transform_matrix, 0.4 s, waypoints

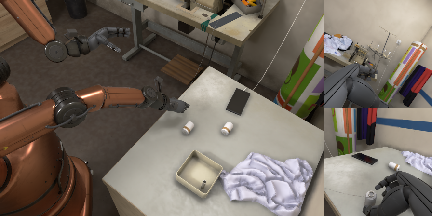R 705 170 736, 32 54 -77, 86 -50 1, 25, tips 12 13 104, 13 66 106, 5 36 63, -8 34 55. L 489 213 1064, 93 -35 -11, -36 -93 -6, 81, tips 13 10 103, 18 -89 104, 3 -89 105, -11 -90 102. Camera 525 -497 1599, 9 60 -79, 99 -13 1
right matrix: 0.386 0.864 0.322 0.705 0.671 -0.503 0.545 0.170 0.633 0.006 -0.774 0.736; gripper: 0.025; thumb: 0.012 0.013 0.104; index: 0.013 0.066 0.106; middle: 0.005 0.036 0.063; ring: -0.008 0.034 0.055
left matrix: 0.084 -0.358 0.930 0.489 -0.098 -0.932 -0.350 0.213 0.992 -0.062 -0.114 1.064; gripper: 0.081; thumb: 0.013 0.010 0.103; index: 0.018 -0.089 0.104; middle: 0.003 -0.089 0.105; ring: -0.011 -0.090 0.102

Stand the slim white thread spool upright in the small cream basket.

right matrix: 0.385 0.865 0.322 0.707 0.671 -0.502 0.546 0.172 0.634 0.006 -0.773 0.726; index: 0.013 0.066 0.105
left matrix: 0.084 -0.358 0.930 0.489 -0.098 -0.932 -0.350 0.213 0.992 -0.062 -0.113 1.064
